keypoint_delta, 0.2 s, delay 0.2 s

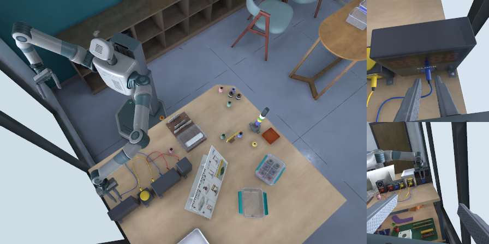R -970 1477 898, 50 21 -84, -84 33 -43, 128. L -468 1671 183, 29 87 -39, -80 -1 -61, 28. Base. Camera 1786, -2 91 41, 100 2 0

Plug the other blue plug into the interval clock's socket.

R500500500 L472422536500501502500501502 B500500500
